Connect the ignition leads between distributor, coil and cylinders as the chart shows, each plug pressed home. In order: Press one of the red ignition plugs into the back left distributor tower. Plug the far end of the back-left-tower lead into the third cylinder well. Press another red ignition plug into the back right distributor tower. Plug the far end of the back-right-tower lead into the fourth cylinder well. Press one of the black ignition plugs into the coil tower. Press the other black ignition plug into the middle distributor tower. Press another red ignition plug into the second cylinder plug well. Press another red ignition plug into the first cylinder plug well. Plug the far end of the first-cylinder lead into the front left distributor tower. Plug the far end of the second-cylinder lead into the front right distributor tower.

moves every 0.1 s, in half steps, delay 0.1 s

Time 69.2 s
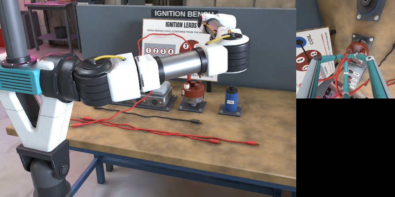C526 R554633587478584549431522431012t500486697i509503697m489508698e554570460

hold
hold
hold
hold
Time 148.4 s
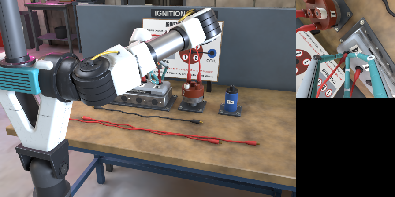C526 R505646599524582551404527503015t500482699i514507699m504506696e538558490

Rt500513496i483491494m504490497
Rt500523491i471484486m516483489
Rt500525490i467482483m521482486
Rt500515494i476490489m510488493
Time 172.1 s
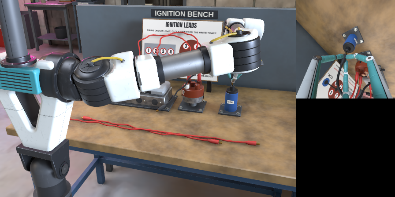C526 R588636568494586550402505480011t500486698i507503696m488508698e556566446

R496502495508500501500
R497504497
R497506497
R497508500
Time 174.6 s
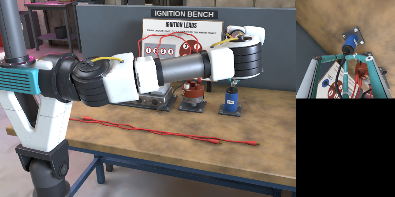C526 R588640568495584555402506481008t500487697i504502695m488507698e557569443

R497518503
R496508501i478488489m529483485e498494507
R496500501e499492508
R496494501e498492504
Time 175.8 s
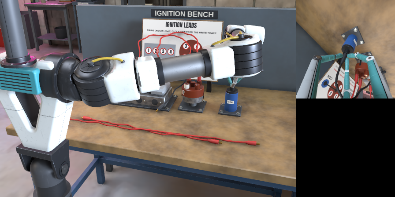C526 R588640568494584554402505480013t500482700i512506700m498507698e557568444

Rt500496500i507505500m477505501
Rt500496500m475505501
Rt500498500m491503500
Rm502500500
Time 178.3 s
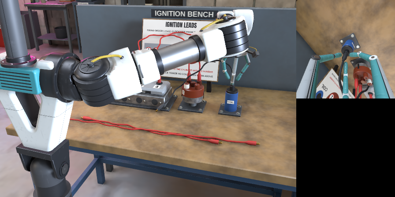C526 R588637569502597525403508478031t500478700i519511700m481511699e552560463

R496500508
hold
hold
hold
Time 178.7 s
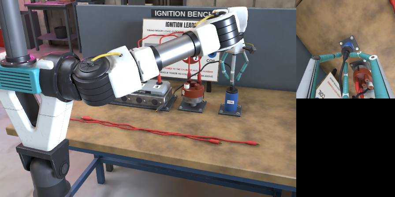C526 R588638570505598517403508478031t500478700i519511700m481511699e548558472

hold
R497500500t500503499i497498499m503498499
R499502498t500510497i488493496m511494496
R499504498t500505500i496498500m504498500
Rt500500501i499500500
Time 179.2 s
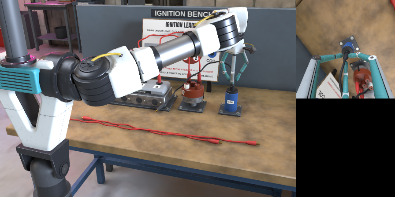C526 R588638570505598517403509478016t500485698i512507698m488507697e548559473

Rt500508498i489494497m509494498
Rt500519493i476486490m524486490
R496496498t500518493m522487490
Rt500516494m520488491
Rt500515495i480488492m519489492
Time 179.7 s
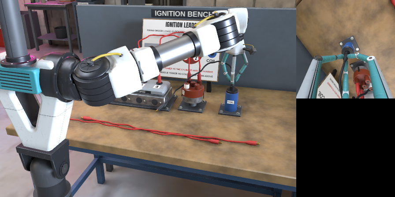C526 R588639570505598517403509478011t500488698i511506698m490506698e548559473

R497494497
R496496495
hold
R496498495
R497502497
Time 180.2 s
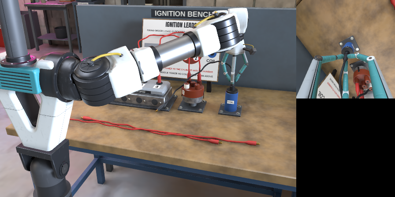C526 R588639570505598517403509478011t500488698i511506698m490506698e548559472

R497508497
R497516497
R497520497t500518493i476486489m523487489
R497520497t500520492i473484487m526485487
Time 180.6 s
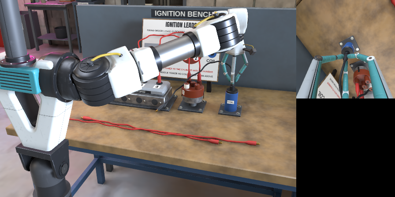C526 R588639570505598517403509478011t500488698i510507698m490506698e548559472

R497522497t500523491i471483486m529484486
hold
R499516498i471483486
R499508498
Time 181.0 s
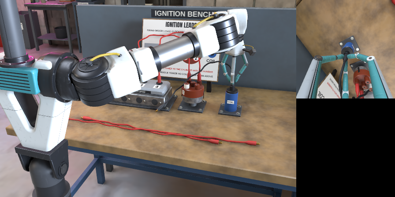C526 R588639570505598518403509478010t500488697i510506697m490505698e548560472

R499500498
R497492497
R497488497
hold
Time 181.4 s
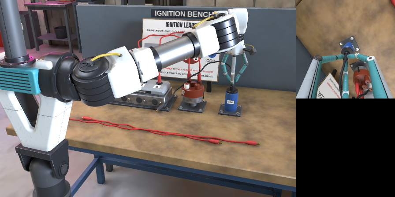C526 R588639570505598517403509477010t500488697i510507698m490506698e548560473

Rt500519493i475484488m525486488
Rt500516494i479486490m521487490
Rt500518493i475485488m524486488
Rt500521492i472483486m527484486
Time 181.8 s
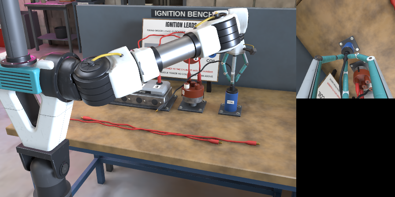C526 R589639570505599517403508478011t500489697i510507698m490506698e548559472

Rt500522491i471482485m529483485
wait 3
R496492498t500520492i473483487m526484487
R495492497t500509497i486490494m514491494
R494476492t500496501i501500500m498501500
R490458485t500490502i508504501m492504501
R474440472t500490502i509504501m491505501e505474472
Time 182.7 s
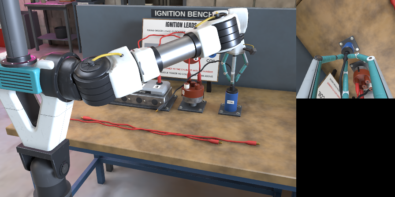C526 R588639570505598517403509478012t500487698i511507698m489506698e548559472

R452436459i508504501m491505501
R425438448t500499500i503501501
R406444441m499500500
R397450437i499500500m502499500
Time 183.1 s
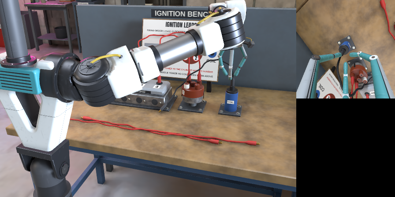C526 R583629565505598517403509478033t500478700i519511699m479512699e550554464

R400456440e513488429
R415462449e509492443
R428470458e505492456
R453480472
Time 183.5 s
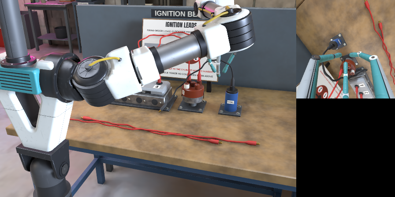C526 R568622556506598517403510478031t500478699i519511700m481511699e552552451

hold
hold
hold
R496496498
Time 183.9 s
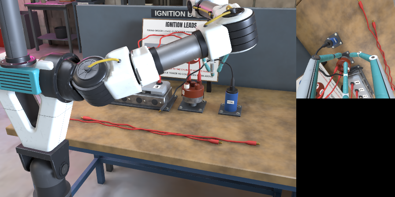C526 R563620552505598517403509478030t500478699i519511699m481511699e553551448

hold
R490498501501502502500
R480506501507508505500
R466514500512514511500
R453524500517520514500
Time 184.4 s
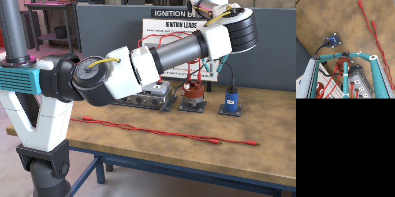C526 R562620552504598517403508479030t500478699i519511699m481511699e553552447

R442530499523524518500
R430536501526528522500
R424540503529532525500
R420542505530534527500
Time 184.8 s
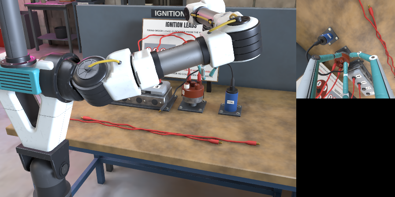C526 R553625553499596528400501491030t500478699i519511699m481511699e555556441

R419544506530534527500e509548443
R420548510530532527500e506542448
R422552516532532525500
R425556526532532525500
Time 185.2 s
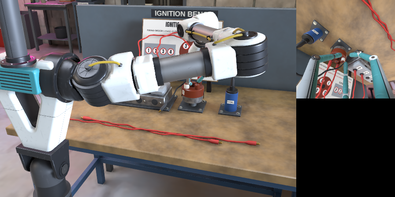C526 R541632556493590544401487509030t500478699i519511699m481511699e556564433

R429562536532534525500
R435566547530534527500
R439568552529530525500
R446566554526526522500
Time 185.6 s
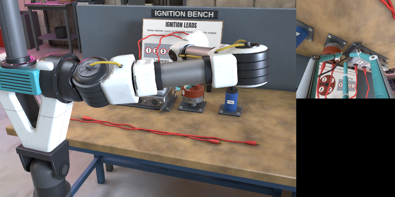C526 R530641562491580559407472524030t500478699i519511699m481511699e557570430

R456558550524522519500
R467546541519518516500
R475532529515512511500
R484518516
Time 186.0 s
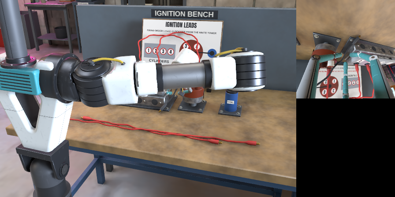C526 R523650571492571570415458532030t500478699i519511699m481511699e558576436

hold
hold
hold
R497498500500500500500
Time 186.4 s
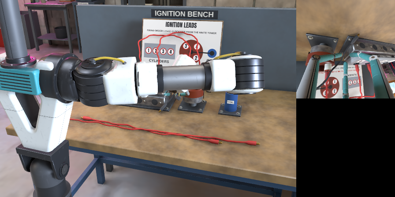C526 R522652573492568573417455533030t500478699i519511699m481511699e558578438

hold
hold
R497504505
R498510513t500505499i494496499m506497499
R497520521t500501500i499499500m501499500
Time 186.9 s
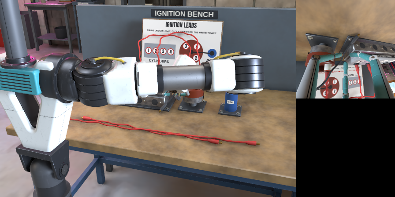C526 R522653574492568573417455533030t500479699i519511699m482511699e558578438

R498524525t500504499i495497499m505497499
R498524525t500498501i502501501m498501501
R497518521
R498512513
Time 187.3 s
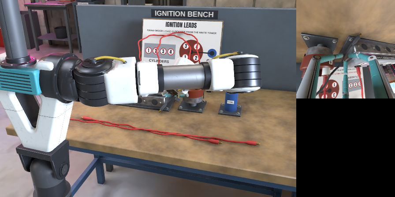C526 R522657578491568573417455533024t500481699i516509699m484509699e557580443

hold
hold
R497498500t500503500i498499500m502499500
Rt500505498i494496498m506496498
Rt500503500i497498500m502498500
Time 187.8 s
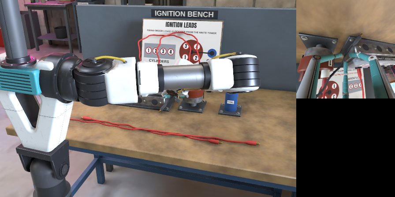C526 R522658579491568573417455533026t500480700i517510700m483510700e557580445

Rt500501500i499499500m501499500
Rt500504499i495497498m505497498
Rt500502500i499499500m502499500
Rt500502499i497499499m503499499
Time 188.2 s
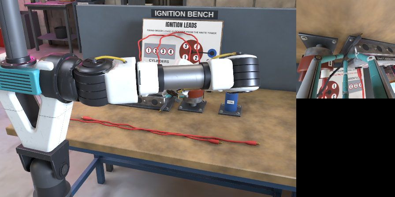C526 R522658579491568573417455533013t500486698i511506698m489506698e557580445

Rt500505499i494497498m506497498
Rt500503501i498499501m502499501
hold
Rt500499500i501500501m500499500
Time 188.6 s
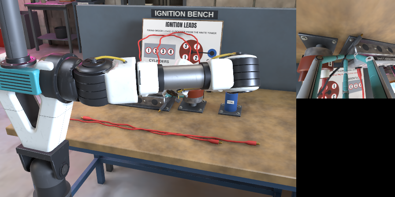C526 R522658579491568573417455533009t500488699i508505699m491506699e557580445

Rt500506497i492495497m508495497
Rt500511496i487492495m513492495
Rt500512497i487492495m514492495
Rt500511497i488493495
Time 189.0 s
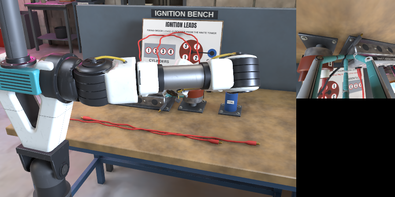C526 R522658579491568573417455533003t500489699i505503698m495505698e557580445

hold
Rt500511496
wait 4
R498498501
hold
hold
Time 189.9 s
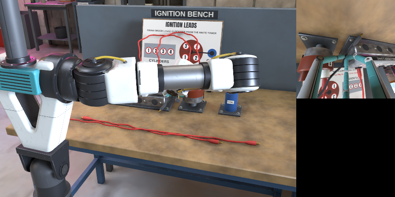C526 R522658579492568573417455533002t500490699i504504698m496505698e557580445

hold
hold
R498492488500502500500
R498486479
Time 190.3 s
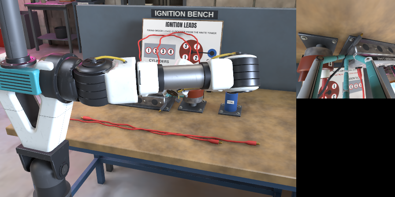C526 R522658579491568573417455533002t500490699i504504698m496505698e557580445

R499480464498504501500
R498478454497506503500
R498482442498510504500
R496486433497512505500
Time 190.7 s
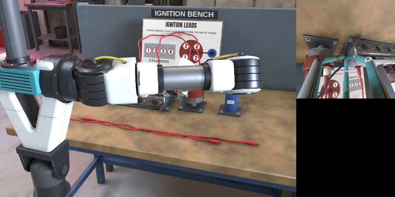C526 R522656575493568573418454535002t500490699i504504698m496505698e558580440

R496492427497512505500
R495496429495512504500
R494502437495510504500
R495508447497508503500
